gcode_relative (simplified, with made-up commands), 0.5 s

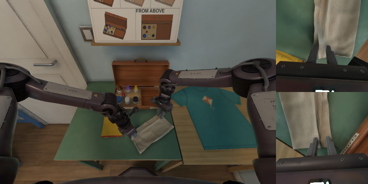R 472 -145 821, -30 9 -95, 82 54 -21, 22. L 355 25 822, -6 -33 -94, -81 -53 24, 22. Base. Head 0 48. Camera 135 0 1431, 67 0 -75, 0 -100 0

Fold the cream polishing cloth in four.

T1 G91 G1 X8.1 Y7.7 Z23.0 A0.0 B-0.9 C-7.5 S34.0
T2 G91 G1 X12.5 Y6.9 Z22.7 A-0.5 B-1.3 C-7.5 S33.9
